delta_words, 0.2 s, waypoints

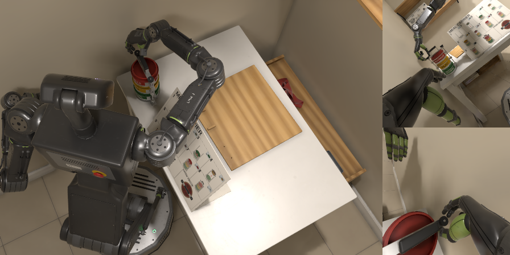R -173 1425 946, -1 100 0, -91 0 42, 32, tips 15 23 124, 24 70 126, 6 70 125, -10 40 65, -21 39 59. L -461 1506 724, 35 93 13, -86 37 -35, 96, tips 15 12 123, 21 -106 124, 4 -106 125, -13 -107 122, -28 -104 102. Base. Camera 1650, 4 92 39, 100 -4 0

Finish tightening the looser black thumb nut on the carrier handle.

R right 1 down 1 near 1 ccw 21 close 1t500500500i500500500m500500500r500501500l500500500 L right 0 B500500500
